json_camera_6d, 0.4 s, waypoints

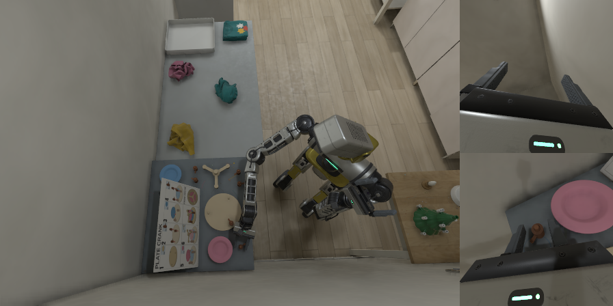R 59 489 1228, -17 94 28, -97 -21 11, 46. L 509 146 781, 32 -25 -91, 49 87 -6, 110. Base. Camera 2233, -3 -37 -93
{"right": {"position": [0.059, 0.489, 1.228], "rotation": [-0.160, 0.258, -0.953, -0.972, -0.211, 0.107], "gripper": 0.046}, "left": {"position": [0.509, 0.146, 0.781], "rotation": [-0.812, 0.422, -0.403, 0.486, 0.872, -0.065], "gripper": 0.110}, "base": [0.000, 0.000, 0.000]}

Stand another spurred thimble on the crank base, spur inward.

{"right": {"position": [0.058, 0.498, 1.239], "rotation": [-0.160, 0.257, -0.953, -0.972, -0.211, 0.106], "gripper": 0.046}, "left": {"position": [0.508, 0.146, 0.781], "rotation": [-0.812, 0.422, -0.403, 0.486, 0.872, -0.065], "gripper": 0.110}, "base": [0.000, 0.000, 0.000]}
